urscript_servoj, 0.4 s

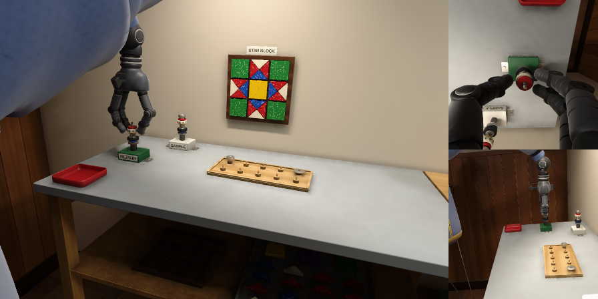R joints 119 -10 -105 89 -68 29 83, 623 331 105, -2 3 -100, -32 95 3, 35, tips 0 -29 177, 15 28 178, -15 28 178. Torso joints 463. Camera 105 -457 331, 74 60 -31, 64 -77 3
servoj([2.0755, -0.1776, -1.8314, 1.5594, -1.1850, 0.5087, 1.4464])
rq_move(197)
set_thumb([0.000, -0.029, 0.177])
set_index([0.015, 0.028, 0.178])
set_middle([-0.015, 0.028, 0.178])
set_torso([0.463])

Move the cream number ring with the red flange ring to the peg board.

servoj([2.0752, -0.1767, -1.8311, 1.5605, -1.1847, 0.5076, 1.4467])
rq_move(211)
set_thumb([0.000, -0.024, 0.177])
set_index([0.015, 0.024, 0.178])
set_middle([-0.015, 0.024, 0.178])
